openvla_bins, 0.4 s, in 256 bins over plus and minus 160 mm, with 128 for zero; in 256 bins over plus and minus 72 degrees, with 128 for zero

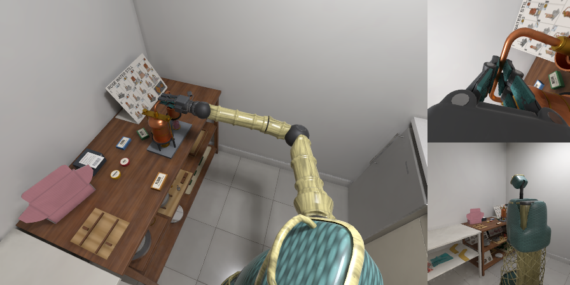R -267 -232 1175, -93 -30 23, 0 62 79, 11. Base. Camera 1091, -1 -62 -78

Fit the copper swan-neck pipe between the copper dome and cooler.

128 128 128 128 128 128 63 128 128 128
